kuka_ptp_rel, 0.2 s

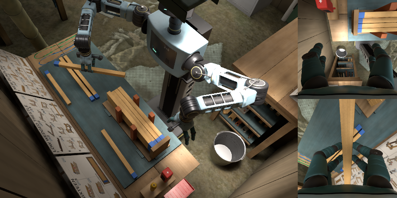R joints 96 64 -94 115 92 -90 9, 434 -256 248, 1 -1 -100, 75 66 0, 19, tips 18 -17 131, 19 18 131, -19 17 131, -19 -18 131. L joints 27 114 -10 123 -62 94 -67, 332 380 372, 0 0 -100, -5 -100 0, 112, tips 19 66 131, 19 -66 131, -19 -66 131, -19 66 131. Torso joints 804. Base. Camera 764 591 1414, -35 -35 -87, -77 64 5

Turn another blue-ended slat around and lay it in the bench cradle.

R: PTP_REL {A1 -0.97, A2 -8.63, A3 1.15, A4 1.07, A5 0.23, A6 0.17, A7 -11.24}
R: GRIP(3.6)
L: PTP_REL {A1 0.06, A2 0.01, A3 -0.06, A4 0.02, A5 0.00, A6 0.00, A7 0.00}
